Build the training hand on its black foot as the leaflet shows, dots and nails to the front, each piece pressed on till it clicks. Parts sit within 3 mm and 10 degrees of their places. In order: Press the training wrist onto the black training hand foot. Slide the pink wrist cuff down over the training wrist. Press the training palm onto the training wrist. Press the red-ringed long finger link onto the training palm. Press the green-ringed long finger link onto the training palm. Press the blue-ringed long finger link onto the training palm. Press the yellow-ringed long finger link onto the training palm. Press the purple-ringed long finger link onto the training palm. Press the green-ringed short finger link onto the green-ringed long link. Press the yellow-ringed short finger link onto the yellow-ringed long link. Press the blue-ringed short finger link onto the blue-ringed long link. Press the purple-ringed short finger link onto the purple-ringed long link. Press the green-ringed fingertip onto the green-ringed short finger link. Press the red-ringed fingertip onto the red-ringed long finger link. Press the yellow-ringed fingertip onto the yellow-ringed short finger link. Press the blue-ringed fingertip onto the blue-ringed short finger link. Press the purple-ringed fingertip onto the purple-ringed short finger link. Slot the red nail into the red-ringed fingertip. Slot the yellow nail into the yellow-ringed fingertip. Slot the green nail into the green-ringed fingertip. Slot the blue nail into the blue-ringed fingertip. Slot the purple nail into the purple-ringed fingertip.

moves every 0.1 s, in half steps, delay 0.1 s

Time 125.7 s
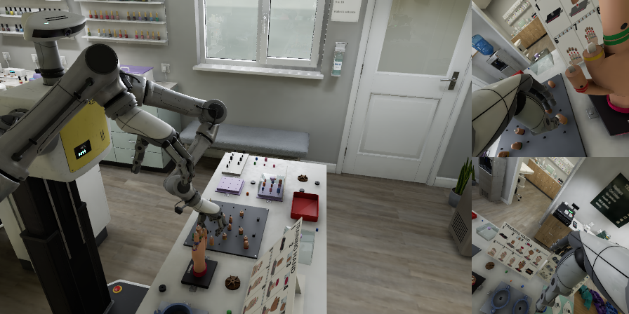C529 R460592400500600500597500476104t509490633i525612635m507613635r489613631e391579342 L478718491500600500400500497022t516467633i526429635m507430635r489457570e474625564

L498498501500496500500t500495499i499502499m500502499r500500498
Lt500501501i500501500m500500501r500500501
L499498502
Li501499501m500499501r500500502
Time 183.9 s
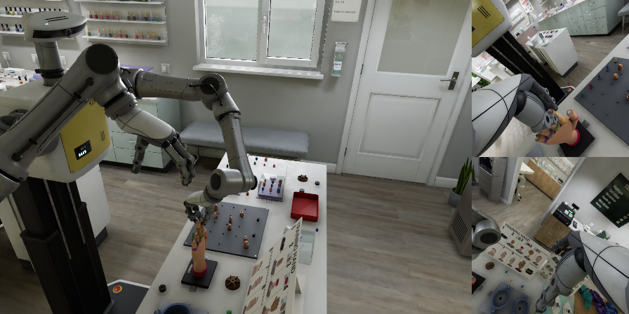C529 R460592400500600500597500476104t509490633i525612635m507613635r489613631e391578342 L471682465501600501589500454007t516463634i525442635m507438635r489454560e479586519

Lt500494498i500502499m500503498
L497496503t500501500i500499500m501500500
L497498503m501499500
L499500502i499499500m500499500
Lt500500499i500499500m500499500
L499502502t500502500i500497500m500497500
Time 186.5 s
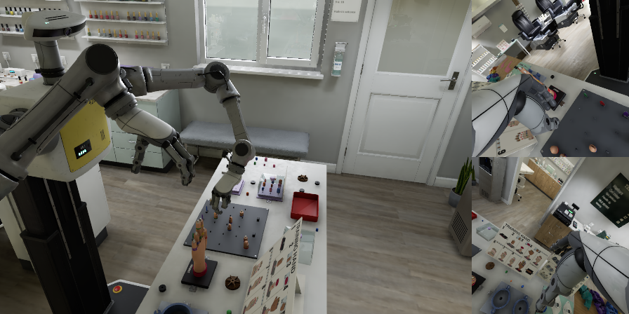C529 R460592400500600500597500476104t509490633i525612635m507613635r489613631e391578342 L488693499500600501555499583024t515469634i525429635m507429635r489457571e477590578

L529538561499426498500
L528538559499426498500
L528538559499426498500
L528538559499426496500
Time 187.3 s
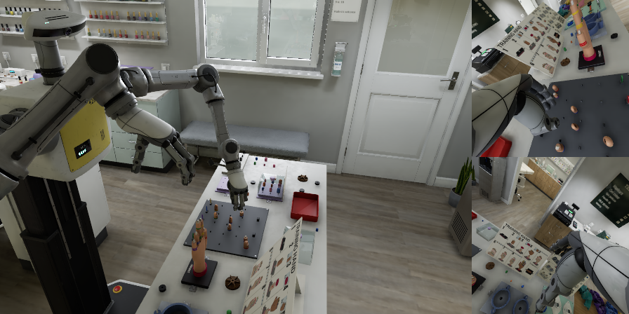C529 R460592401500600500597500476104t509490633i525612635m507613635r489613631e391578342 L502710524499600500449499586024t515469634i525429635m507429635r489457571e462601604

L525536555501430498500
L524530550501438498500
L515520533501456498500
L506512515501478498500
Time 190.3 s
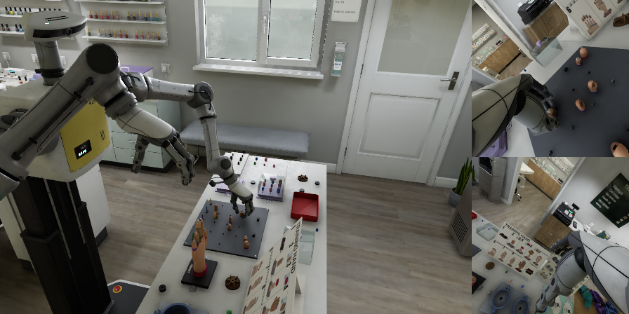C529 R460592401500600500597500476104t509490633i525612635m507613635r489613631e391579342 L507730535500600500413500548024t515469634i525429635m507429635r489457571e457619605

Lt500497501i500502501m500504500
Lt501496501i500503501m500505500
Lt501495500i500504500m500505500
Lt501494500i500506500m500506500
Lt501494500i500506500m500505500
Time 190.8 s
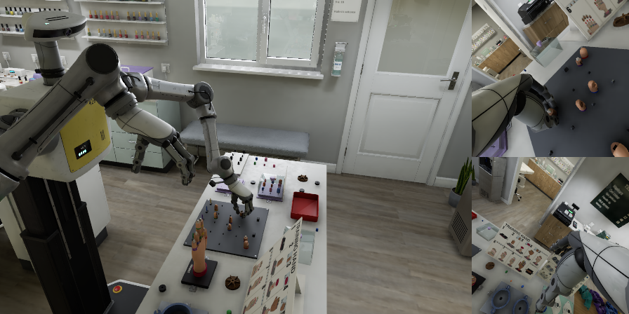C529 R460592401500600500597500476104t509490633i525612635m507613635r489613631e391579342 L507730535500600500412500548015t516465635i525433636m507434636r489457571e457619605

Lt500499500i500505500m500501500
Lt500500499i500507499
Li500507499
Lt501493498i500503499m499504498
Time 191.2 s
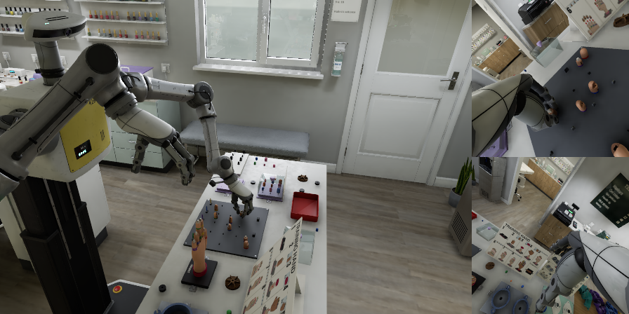C529 R460592401500600500597500476104t509490633i525612635m507613635r489613631e391579342 L507730535500600500412500548012t516464634i526438636m507435636r489457571e457619605

Lt501489498i499504498m499506498r500499497
Lt501489498r500500497
L496498501t501492498i499505498m500506498r500500497
L496494501t500493498r500500497
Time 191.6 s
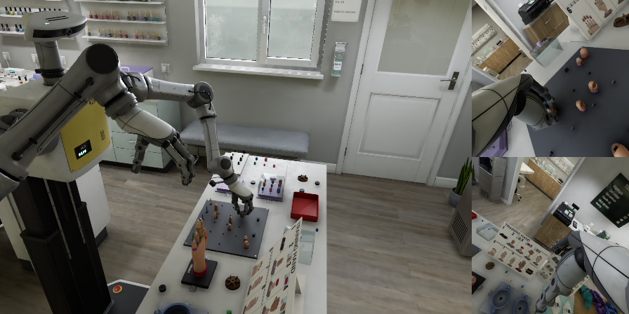C529 R460592401500600500597500476104t509490633i525612635m507613635r489613631e391579342 L507730535500600500412500548008t517461634i526437636m506435636r489457568e457619605

L497488503t500493498m500507497r500500497
L499478502t500493498r500499497e506480500
L500466500e510470499
L498466499t500492498i499503499r500499498e507472502
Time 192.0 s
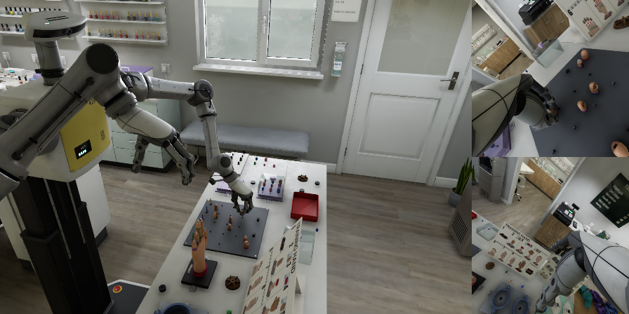C529 R460592401500600500597500476104t509490633i525612635m507613635r489613631e391578342 L507726535500600500412500548008t516462635i526439635m507436636r489456564e458615606

L498476501t500492498r500499498e506480500
L498486501t500492498r500499498e504490499
Lt500492498e503496497
Lt500492498
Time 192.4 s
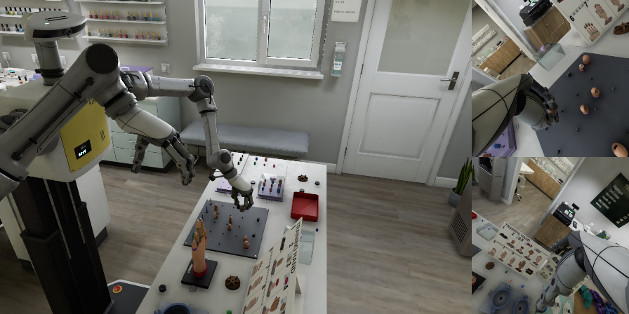C529 R460592401500600500597500476104t509490633i525612635m507613635r489613631e391578342 L507722535500600500412500548008t516462635i526439635m507436636r489455562e458612606

Lt500491497
Lt500491497
L497496497500504500500t500491497
L496494493500508500500t500492498
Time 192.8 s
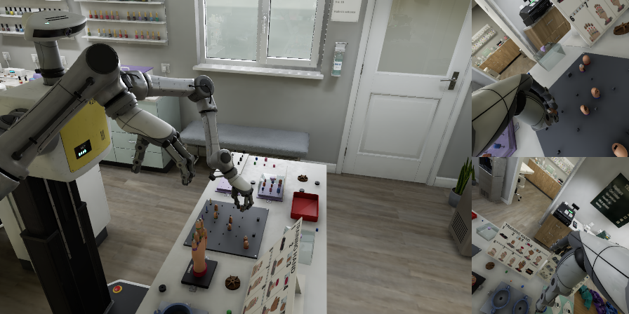C529 R460592401500600500597500476104t509490633i525612635m507613635r489613631e391578342 L507722535500600500413500549008t516462634i526439635m507436636r489455562e458612606

L492482477500520500500t500492498
L486464454498540501500t499492498
L481448437498556501500t499491497i499502499
L477440428498564501500t499491497
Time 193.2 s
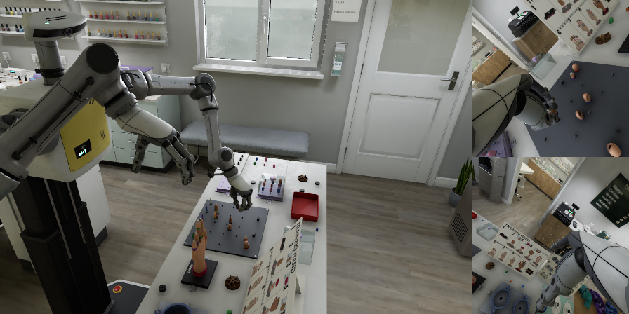C529 R460592401500600500597500476104t509490633i525612635m507613635r489613631e391578342 L505716527500600500428500569008t516462635i526439635m507436636r489455562e461607604

L475438422498568501500t499491497
L475438422498572501500t499492498
L477438421498572501500t499492498
L477436421498570501500t499492498
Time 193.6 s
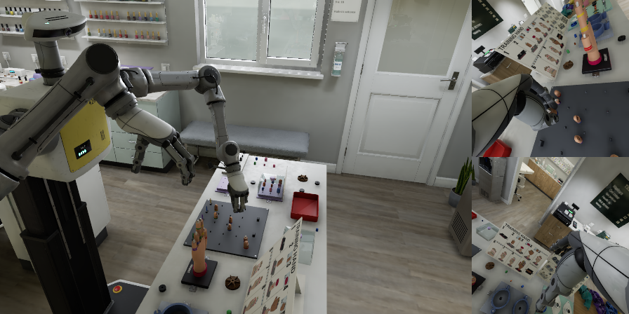C529 R460592401500600500597500476104t509490633i525612635m507613635r489613631e391578342 L500704511501600499470501595008t516462635i525438635m507436636r489455562e468597596

L477436421500570500500t499491498e541460429
L475436422500572500500t499491498e541466427
L475438422501572502500t499491498
L477438421499570502500t498491497
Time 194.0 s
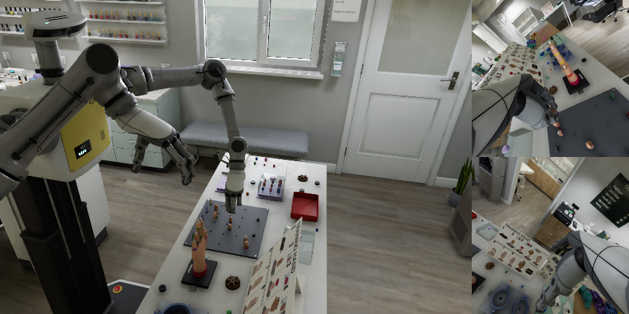C529 R460592401500600500597500476104t509490633i525612635m507613635r489613631e391578342 L495692495500600498520502598008t516462635i525438635m507436636r489455562e476588582

L477436421498570501500t498491497
L477436421498570501500t498491497
L475438422500572500500t498492497
L473440422500570500500t498492497
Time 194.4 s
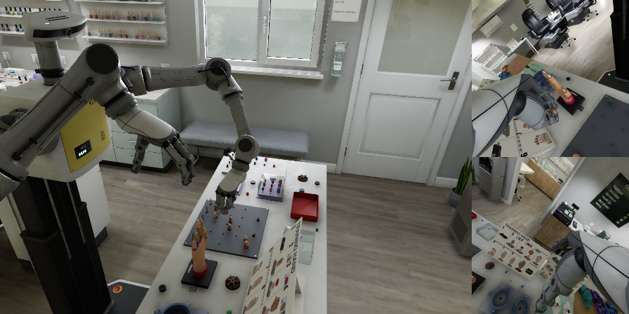C529 R460592400500600500597500476104t509490633i525612635m507613635r489613631e391578342 L491681481500600497560503580008t516462635i525438635m507436636r489455562e480585569

L465446424499570498500t498491498
L459454430499568498500t498491498
L446466436499570498500t498491498
L430478440498572499500t498491497
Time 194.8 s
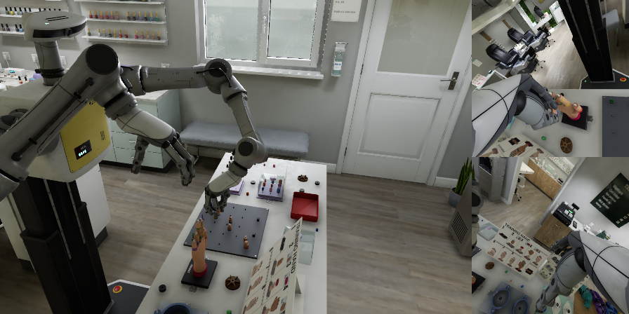C529 R460592400500600500597500476104t509490633i525612635m507613635r489613631e391578342 L483670464500600496593502536008t516462635i525438635m507436636r489455562e482580542

L424494450499566498500t498491497
L430506461499556498500t498491497
L448522475500540500500t498492497
L472538489500520500500t498492497
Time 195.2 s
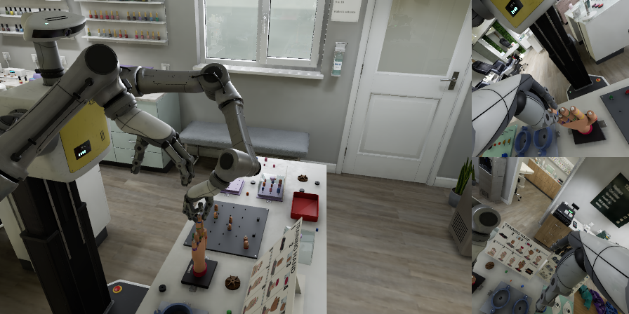C529 R460592400500600500597500476104t509490633i525612635m507613635r489613631e391578342 L469671455499600496600501496008t516462635i525438635m507436636r489455562e481581526

L492542500500506500500t498491497
L499528504t498491498
L499510502t498491498
Lt498491498
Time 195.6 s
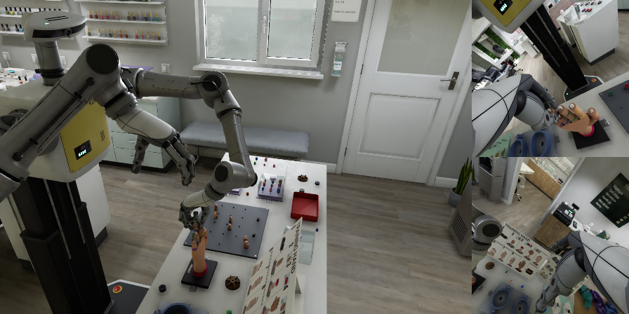C529 R460592400500600500597500476104t509490633i525612635m507613635r489613631e391578342 L468677454499600496600501493008t516462635i525438635m507436636r489455562e480586523

L496498501t498491497
Lt498491497
Lt498491497
Lt498492497
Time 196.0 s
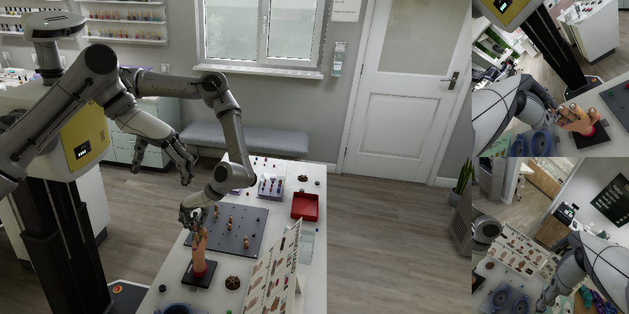C529 R460592400500600500597500476104t509490633i525612635m507613635r489613631e391578342 L468678454499600496600501493008t517462635i525438635m507436636r489455562e480586523

L499498504t498492497
L500498506t498492497
L498498507t498491498
Lt498491498
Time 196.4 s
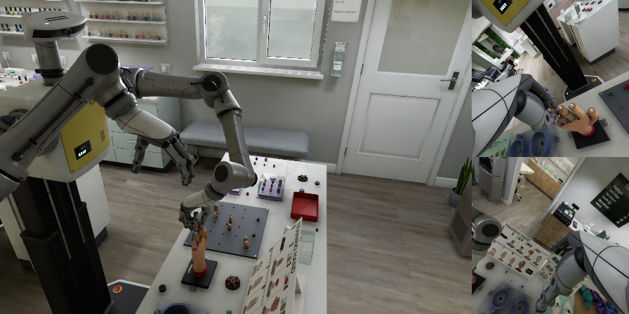C529 R460592400500600500597500476104t509490633i525612635m507613635r489613631e391578342 L468678455499600496600501493008t517462634i525438635m507436636r489455562e480586524

Lt498491498
Lt498491497
Lt498491497
L499498502t498491497
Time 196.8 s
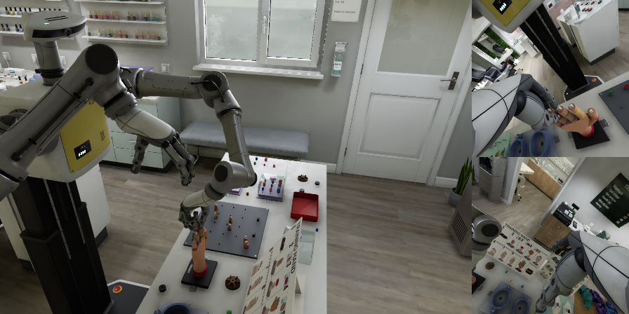C529 R460592400500600500597500476104t509490633i525612635m507613635r489613631e391578342 L468678455499600496600501493008t517462634i525438635m507436636r489455562e480586524

Lt498492497
Lt498492497
Lt498492497
Lt498491498
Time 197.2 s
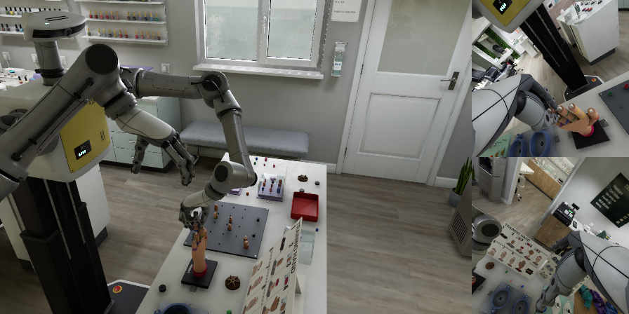C529 R460592400500600500597500476104t509490633i525612635m507613635r489613631e391578342 L468678455499600496600501493008t517462634i525438635m507436636r489455562e480586524

Lt498491498
Lt498491498
L499500502498502501500t498491497
L501502502t498491497
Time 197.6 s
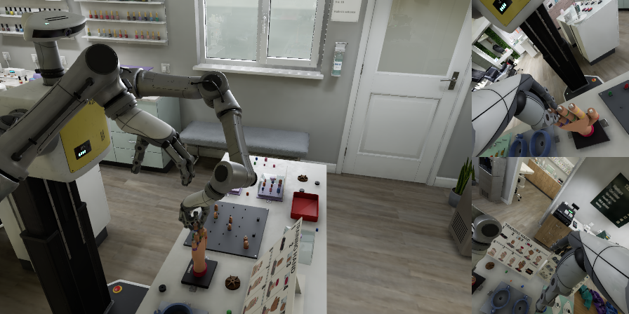C529 R460592400500600500597500476104t509490633i525612635m507613635r489613631e391578342 L468678455499600496600501493008t516462635i525438635m507436636r489455562e480586524

L501506502499504502500t498491497
L501512502499504502500t498492497
L499514502t498492497e499512488
L499514502t498492497
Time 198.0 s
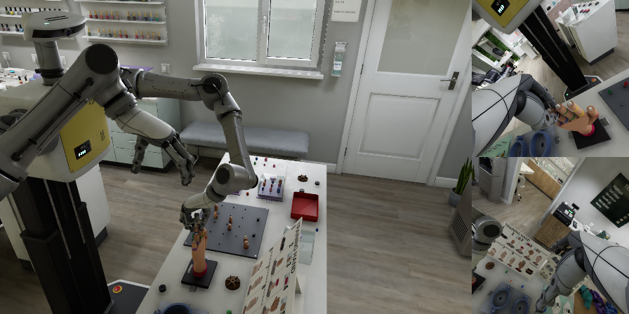C529 R460592400500600500597500476104t509490633i525612635m507613635r489613631e391578342 L469680454497600495600502491008t517462634i525438635m507436636r489455562e480588523

L499508502t498491498
L497506505t498492498
Lt498491498
L499500502t498491497
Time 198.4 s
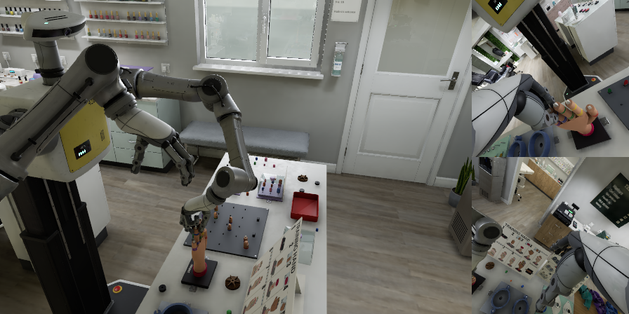C529 R460592400500600500597500476104t509490633i525612635m507613635r489613631e391578342 L468681454497600495600502491008t516462634i525438635m507436636r489455562e480589522

Lt498491497
Lt498491497
Lt498492497
Lt498492498
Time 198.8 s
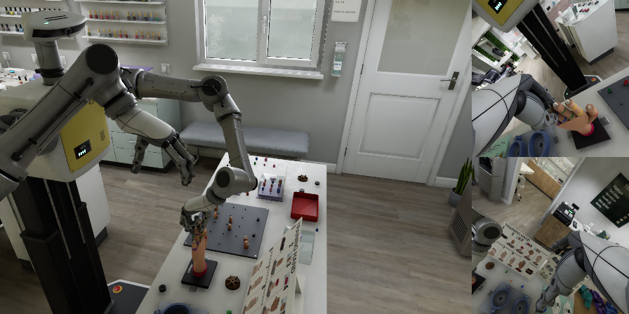C529 R460592400500600500597500476104t509490633i525612635m507613635r489613631e391578342 L469682454497600495600502491008t517462634i525438635m507436636r489455562e480589522

Lt498487496i500505499m500509496
Lt499479493i499508498m499513494
Lt500476491i498510497m499514493r500499499
L499502504t500477491
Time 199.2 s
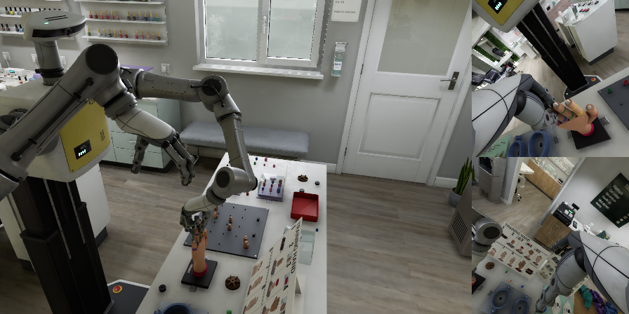C529 R460592400500600500597500476104t509490633i525612635m507613635r489613631e391578342 L469682454497600495600502491006t517460634i526439636m506436636r489454562e480589522

L499506504t499477491m500514493r500499499
L499510502t499478491r500500499
L499514502t499478491
L499516504t499478491
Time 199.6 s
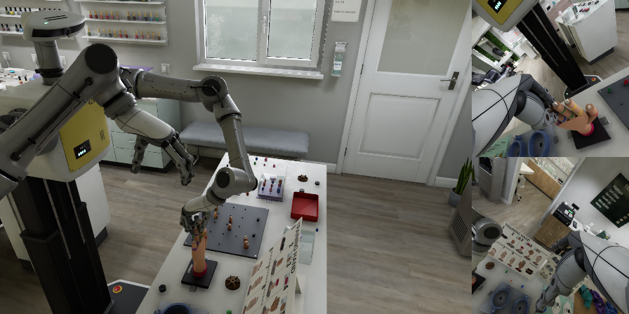C529 R460592400500600500597500476104t509490633i525612635m507613635r489613631e391578342 L469682454497600495600502491006t517460634i526439635m507437635r489454561e480590522

L499516504t499478491
Lt499477492
Lt502477491i498510495m499512495
Lt502477491
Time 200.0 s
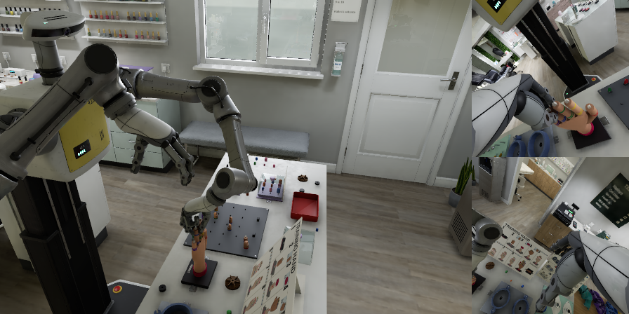C529 R460592400500600500597500476104t509490633i525612635m507613635r489613631e391578342 L469682454497600495600502491006t517460634i526440635m507437635r489454560e480590522

Lt502477491i498510496
L497510505t502478491
L497504505t502478492
L497500505t502478491
L497494505t502478492
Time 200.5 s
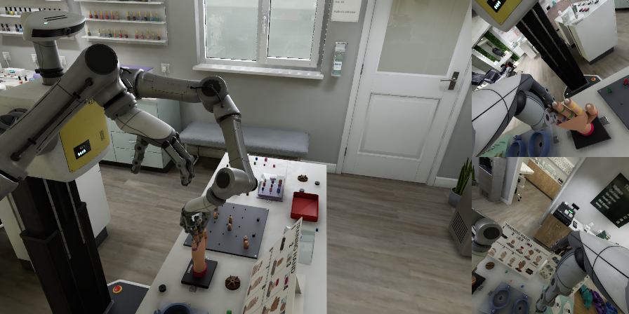C529 R460592400500600500597500476104t509490633i525612635m507613635r489613631e391578342 L469682454497600495600502491006t517460634i526440635m506436635r489454560e480590522

L497492503t502478492
L497492503t502478492
Lt502478491
Lt502478491
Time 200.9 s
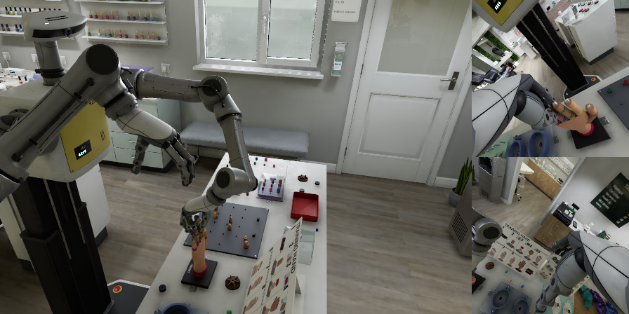C529 R460592400500600500597500476104t509490633i525612635m507613635r489613631e391578342 L469682454497600495600502491006t517460634i526439635m506436636r489454560e480589522

Lt502478491
Lt501488496i498506498m500507497
L497496503t500499500i500501500m500501500
Lt500501500i500499500m500499500
L497498503
L499500504t500500499i500499499m500499499
L499502504i500499500m500499500
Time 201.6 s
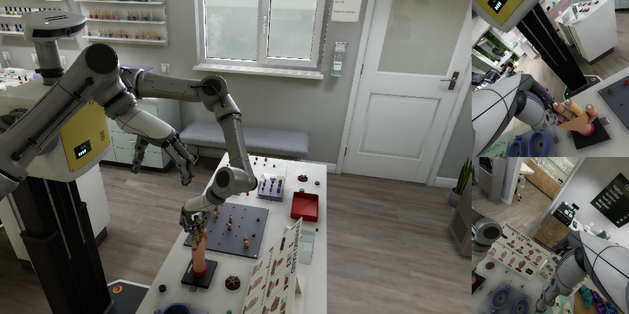C529 R460592400500600500597500476104t509490633i525612635m507613635r489613631e391578342 L468682454497600495600502491010t516463635i526438635m506434636r489454560e480589522

Lt500503500i500495500m500495500
L499498502t499507500i500491501m500492500r500502505
L499494502t499507500i500493500m501494499r500503507
L499490502t499504500m501499499r501503507
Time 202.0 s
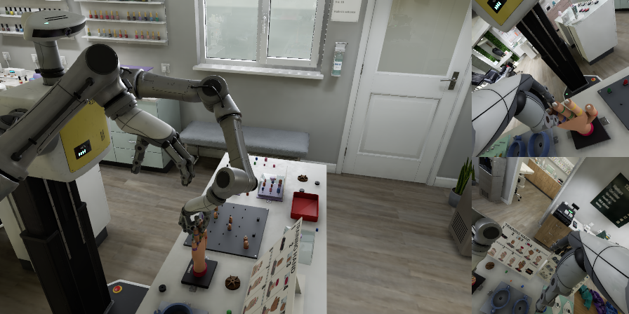C529 R460592400500600500597500476104t509490633i525612635m507613635r489613631e391578342 L469682454497600495600502491023t516468634i526430636m506427636r489456565e480589522

L497476503i499499500m501502500r500501506
L497454503r500500504
L501438504500496500500t500499500i500501500m500502500
L506436507501490502500i500501500
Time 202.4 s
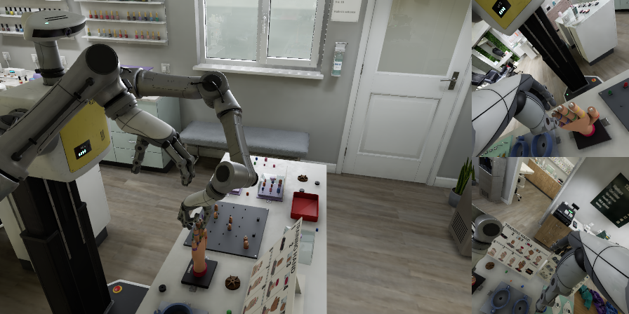C529 R460592400500600500597500476104t509490633i525612635m507613635r489613631e391578342 L469674454498600495600502492023t515469634i526430636m507429635r489457571e480583524

L516454512501478502500r500500501
L530484521502460501500
L543512528503444503500
L550534532503434503500
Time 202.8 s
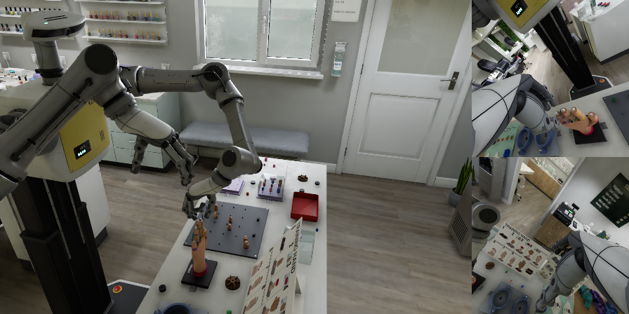C529 R460592400500600500597500476104t509490633i525612635m507613635r489613631e391578342 L475669457498600496598503518022t515468634i526430636m507430635r489457571e482581533

L554544533502428501500
L554544533502424501500e503524567
L555544535501424502500
L555546535500424500500
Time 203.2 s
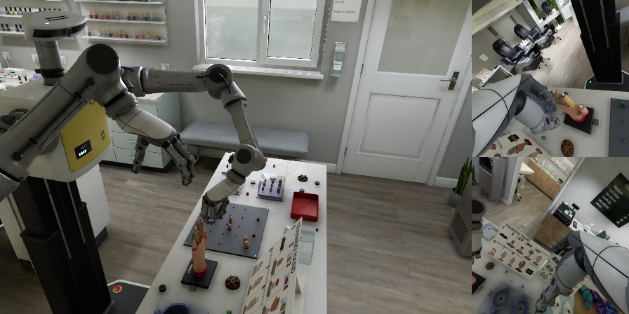C529 R460592400500600500597500476104t509490633i525612635m507613635r489613631e391578342 L486678464497600497576504565022t515468634i526430636m507430635r489457571e483586548

L557546535502424499500
L553546536502424499500
L550548539502424499500
L544550542501426498500
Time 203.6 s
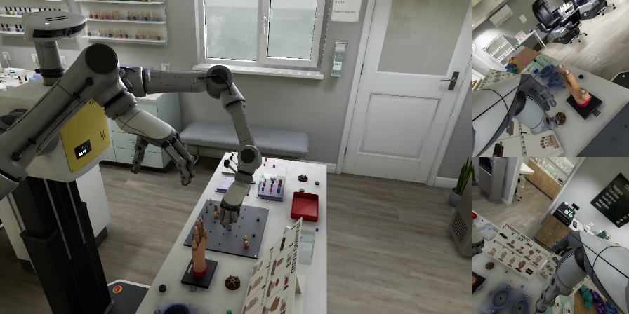C529 R460592400500600500597500476104t509490633i525612635m507613635r489613631e391578342 L496687470498600498538503592022t515468634i526430636m507430635r489457571e482589557

L537552544501426498500
L529554546499424498500
L526556549499424498500
L522558552501424498500
